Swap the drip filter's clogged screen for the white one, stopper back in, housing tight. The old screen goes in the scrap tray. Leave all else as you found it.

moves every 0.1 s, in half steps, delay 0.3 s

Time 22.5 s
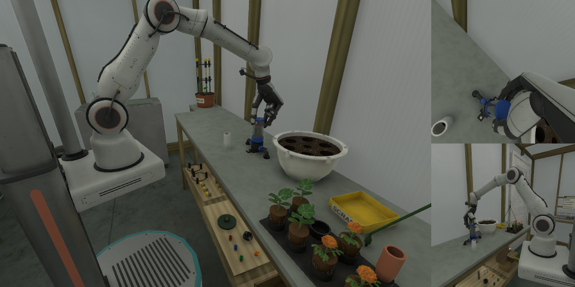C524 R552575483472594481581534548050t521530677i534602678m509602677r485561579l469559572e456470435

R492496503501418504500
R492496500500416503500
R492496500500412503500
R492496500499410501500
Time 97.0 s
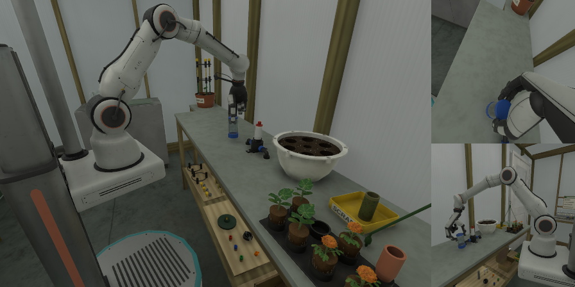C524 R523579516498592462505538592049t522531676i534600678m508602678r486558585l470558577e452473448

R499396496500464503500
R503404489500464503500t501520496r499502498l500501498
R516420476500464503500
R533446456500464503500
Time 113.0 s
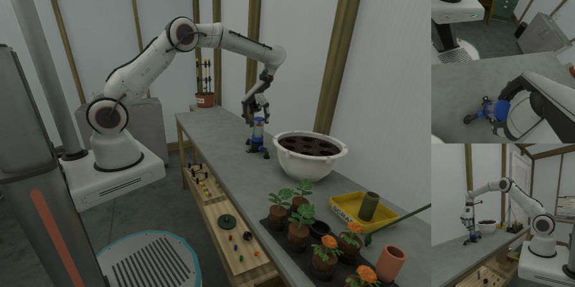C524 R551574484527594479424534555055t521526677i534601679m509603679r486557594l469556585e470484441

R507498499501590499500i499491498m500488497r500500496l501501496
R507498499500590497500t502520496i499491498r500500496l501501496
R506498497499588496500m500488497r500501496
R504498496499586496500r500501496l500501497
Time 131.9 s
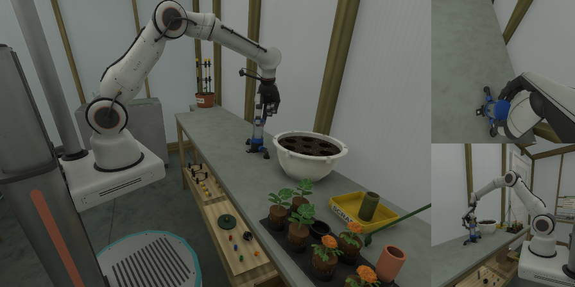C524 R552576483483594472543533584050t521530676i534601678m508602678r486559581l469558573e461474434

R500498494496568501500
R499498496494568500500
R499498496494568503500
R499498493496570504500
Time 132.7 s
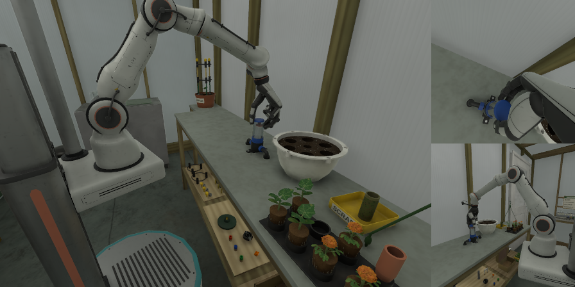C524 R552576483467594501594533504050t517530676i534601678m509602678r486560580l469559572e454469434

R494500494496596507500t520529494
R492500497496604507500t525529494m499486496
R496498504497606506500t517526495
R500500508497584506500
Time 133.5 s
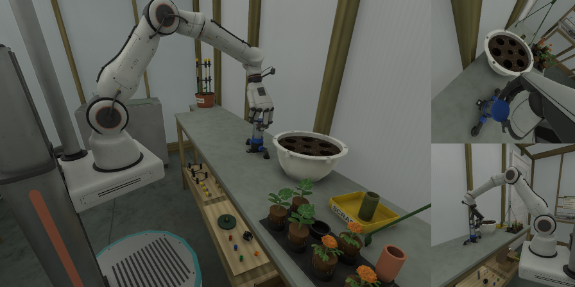C524 R550576481493594533528534410034t499542672i534599677m509596676r486561579l469559572e456472440

R501500499500486500500t525514499
Rt526518499i498484497m500488497
Ri498482497m500489497
hold
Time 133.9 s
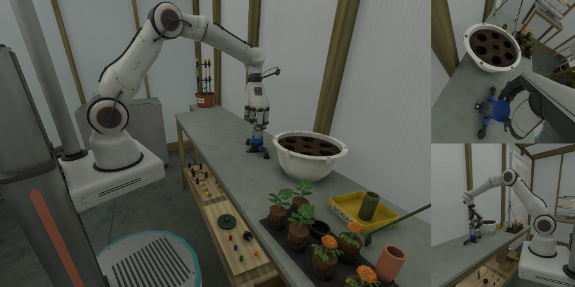C524 R550576482502594533502533406030t496546670i534599677m508595676r486561579l469559572e458474442

hold
R510502504501504501500t521530492i497479495m500487496
R510502504503506500500t521532491i497478494m500487495
R510502504504506501500
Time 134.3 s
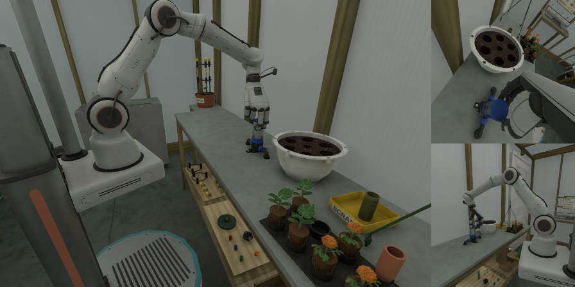C524 R549575481498595533514533407031t502542673i534599678m508591676r486561579l469559572e456472441

R510502504503506503500
R510502504503508503500
R510502504503512500500
R510502504503520500500
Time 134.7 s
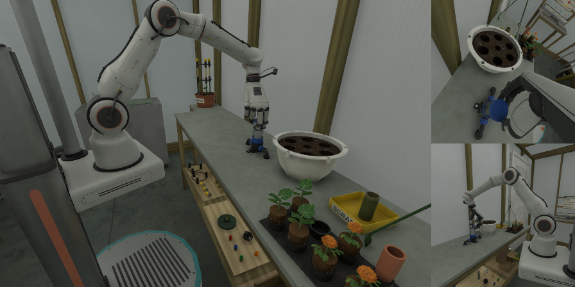C524 R549575481499594533511533406030t502543672i535598678m509591676r486561579l469559572e456473441

R510502504504530501500
R510502504504542501500
R507502504503552503500
R507502504503556503500
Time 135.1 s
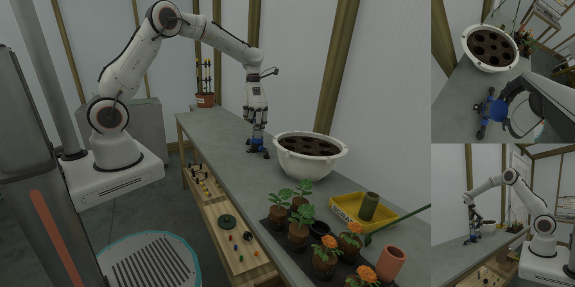C524 R549575481502595532504532405028t501544672i535597678m509591676r486561579l469559572e457473442

R511502503504556501500t525528493i496478494m499484495
R513502501504556501500
R517504500504554501500t525523494i497477494m499485495
R518504499504554501500
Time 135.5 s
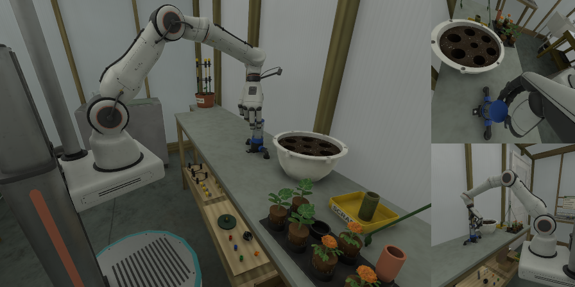C524 R548575482514595529470532410018t497552669i535595678m509588675r486561579l469559572e459476443

R518504499503552500500t526520495i496478493m499485494
R520504497503550500500
R521506496504548499500t524511498
R524506493504540499500t523512498i497477493m500486494
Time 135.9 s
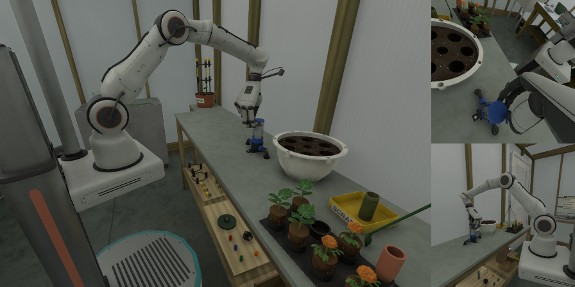C524 R547575482525594522436533430001t499564666i535591678m508583675r486561579l469559572e463479445

R524506490503528500500m500485494
R525506489503516500500t522511499m499484494
R525506489t522511498i495478493m499482493
Rt522511498
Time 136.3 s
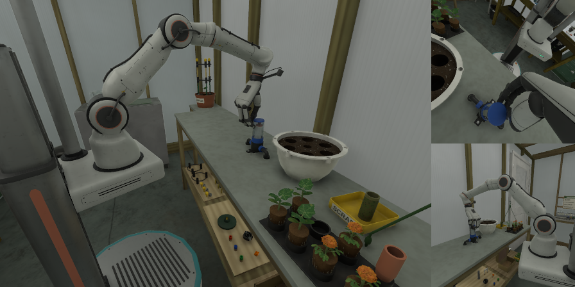C524 R546575483531594512416533456000t501572664i534587677m508582675r486561579l469559572e465482445

Rt522512497i495477492m499481492
hold
R527508487501500496500
R528508489501502496500
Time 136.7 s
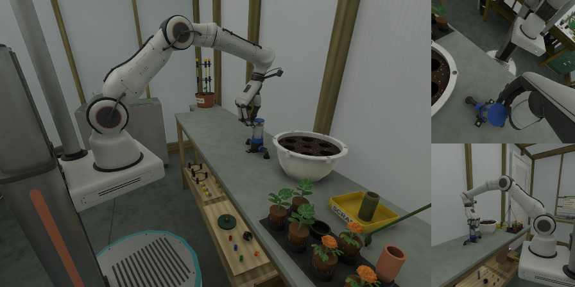C524 R546575483531595510413532463000t502574665i535586678m510582677r486561579l469559572e466482445

R528508489500504497500
hold
R527508490501504496500
R527508490501508496500
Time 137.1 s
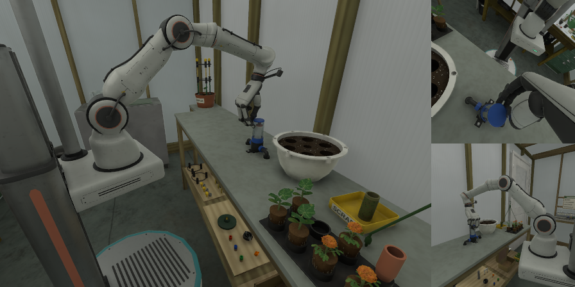C524 R546575483531595510412532465000t502574665i535585678m509582677r486561579l469559572e466482445

R527508490501514496500
R527508490501520496500
R527508490500522497500
R527508490500520497500
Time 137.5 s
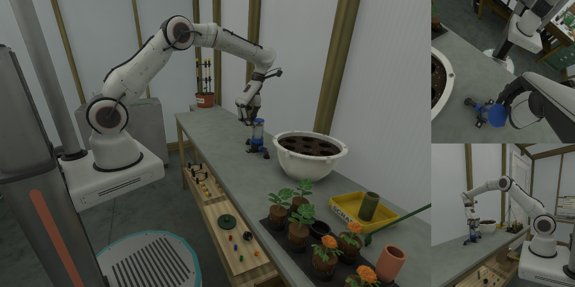C524 R546575483531595508410532470000t502575664i535584678m510582677r486561579l469559572e467483445

R527508490501520496500t521508498
R527508490501520496500
R527508490501512496500
R527508490501504496500
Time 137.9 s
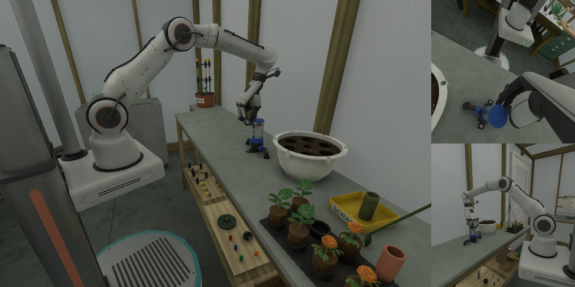C524 R546575483532595502407532484000t503578663i535582678m510583677r486561579l469559572e468484444

hold
hold
R503500500500500500500
hold
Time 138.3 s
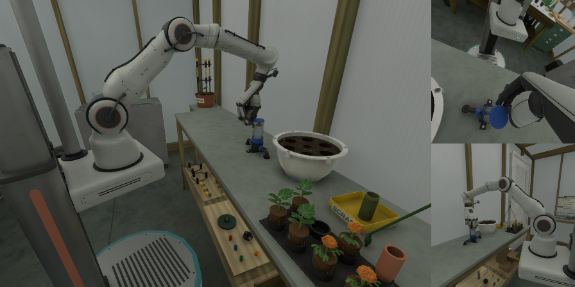C524 R546575483532595499406532494000t503579663i535582678m510584677r486561579l469559572e468484444

Rt520510498i495481493m497478490
R510502496
R500500497500500500500i496481493 B500500500
R500500500t520512496i496481492m499477489
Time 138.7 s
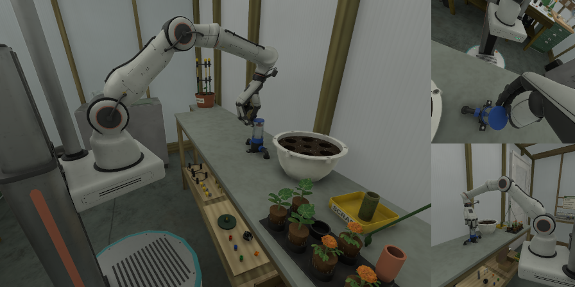C524 R545575483532595498405532494000t505577664i534579677m510582678r486561579l469559572e467483444

Rt520513495i496482493
hold
Rt519512494m496478489
R510498499t515512493m496479490
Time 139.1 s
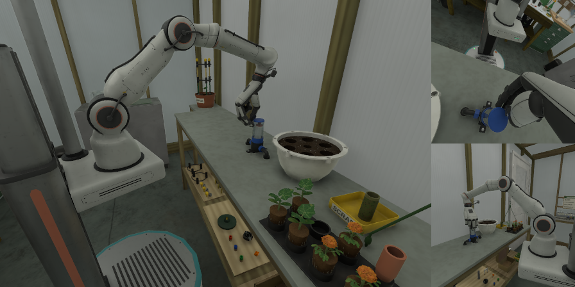C524 R545575483531595497405531495000t505576665i534575677m510581679r486561579l469559572e467483444

R523502494503494497500t512500498i498494496m498489494r500499502l500499502
R535504490506488494500t515470508i502517502m501512501r500499505l501497507
R537504489t512451510i502525502m501530503r500497512l500498506
R531506489501494496500t510442513i500528501m500525501r500498507l501498509
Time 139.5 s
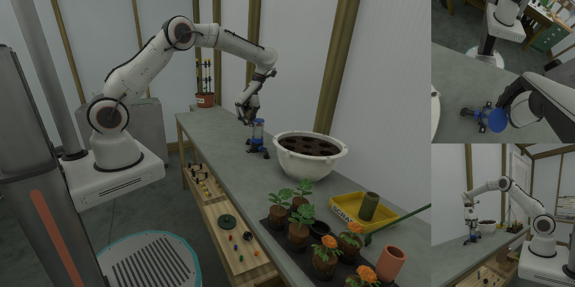C524 R544575483531595497405531495000t505576664i533575677m509582680r486561579l469559572e467483444

Rt512435515i499521499m499517499
R535504482500494497500t505426515r500500503l501498504
R540504480500488500500t514419514i500504500m499501498l501500502
R542510477500478500500t519418513
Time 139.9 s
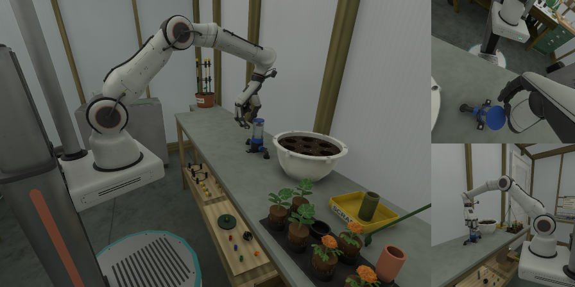C524 R544575485533594501406533490010t512575659i534603678m510609681r486558589l469556581e467483444

R547514479500460500500t521421512r500499502
R506504500500502500500t523421510i500499500m500499499r500499502 B500500500
R508504503499516501500t527420509
R525506497499506501500t524429505
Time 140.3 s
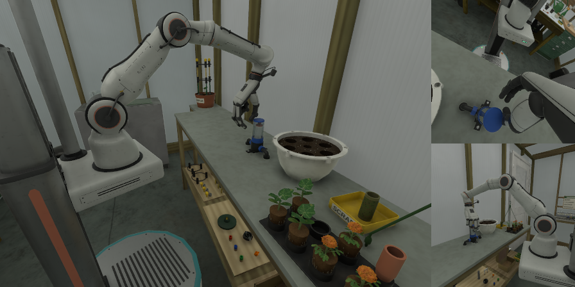C524 R543574484533594506408534479025t511564663i534610678m509611679r486558592l470556584e465481444

Rt520439502
Rt521441501
Rt520444501
R538508484t516445502
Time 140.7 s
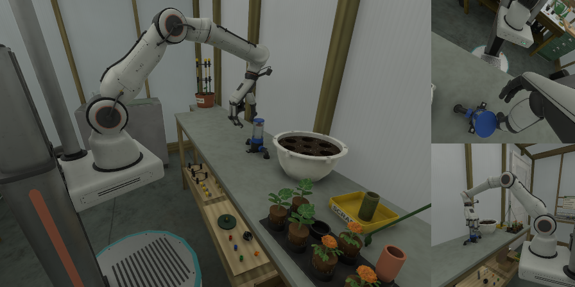C524 R538573486533594506408534481040t519548673i534609678m509610678r486557594l470556584e462478443

Rt516446502
R535506484t515447502
R533506484t514447502
R531506486t513447502
R530504487t512448502
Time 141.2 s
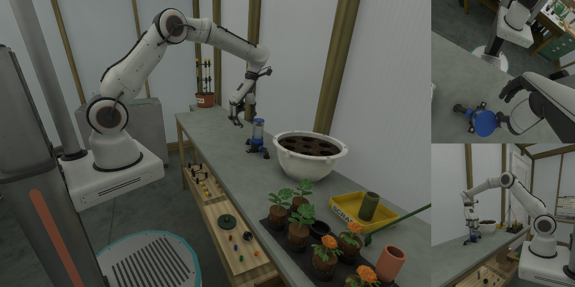C524 R539573487533594506408533481039t520549672i534609678m509610678r486557594l470556584e462478444

R530504487t510448502
R527504487t509449502
Rt507449502
R525502489t506449502i500502500m500501500
R514498492t505449502
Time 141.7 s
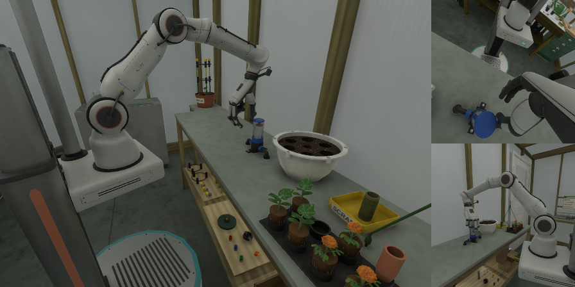C524 R538574486533594506408533481042t520546672i534609678m509610678r486557594l470556584e461478444

R501494496t503450501m500501500
R494488500500498500500t502453501
R493478499501494499500t504460499
R490468496501488501500t503492499
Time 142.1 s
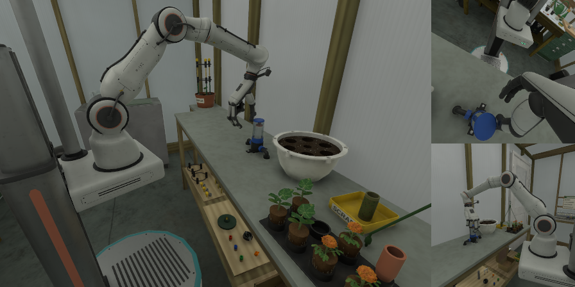C524 R537574486533594506408533481048t519541673i534611678m509610678r486557594l470556584e460477443

R496446499501478501500t502518502
R504434499501470501500t502523502
R517438494500466500500t501519501
R535456487500464500500t500510500
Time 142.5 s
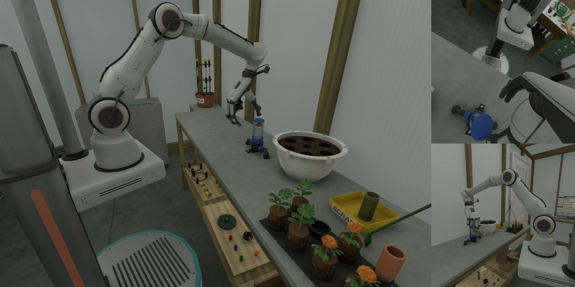C524 R536570486533594508409534476093t521497674i534611678m509611678r486557594l470556584e457474442

R552476482500464500500
R566492479500464500500
R566504479501468499500
R552522482500476497500
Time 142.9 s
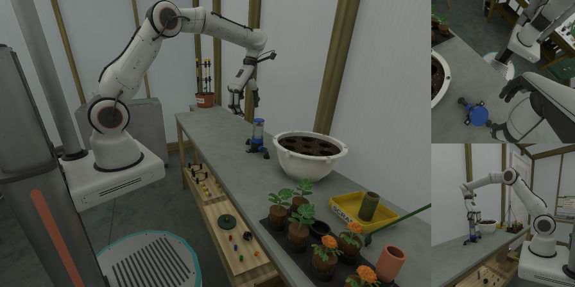C524 R539557486530594516417534455070t522520676i534611678m509611678r486557594l470556584e457474442

R535536487500482497500
R517546494
R504548496
R499548499
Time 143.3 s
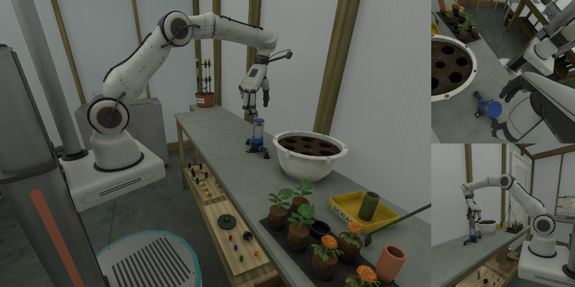C524 R552558482525594523430534438068t522522676i534611678m509611678r486557594l470556584e465480443

R500552500m500503502
R503564503m500506504
R507568507m500508506
R510560510m500512510
